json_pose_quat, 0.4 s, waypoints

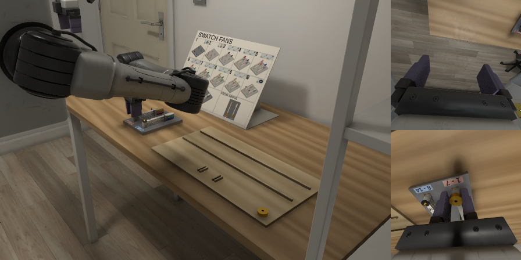R 402 136 51, 0 0 -100, 7 100 0, 23. L 331 443 304, 0 0 -100, 0 -100 0, 94. Base. Camera -146 -890 538, 56 70 -44, 78 -63 0
{"right": {"position": [0.402, 0.136, 0.051], "rotation": [0.000, 0.033, 0.999, 0.001], "gripper": 0.023}, "left": {"position": [0.331, 0.443, 0.304], "rotation": [0.000, -1.000, 0.000, 0.000], "gripper": 0.094}, "base": [0.000, 0.000, 0.000]}

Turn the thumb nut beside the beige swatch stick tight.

{"right": {"position": [0.403, 0.136, 0.051], "rotation": [-0.001, 0.354, 0.935, -0.002], "gripper": 0.000}, "left": {"position": [0.332, 0.443, 0.304]}}
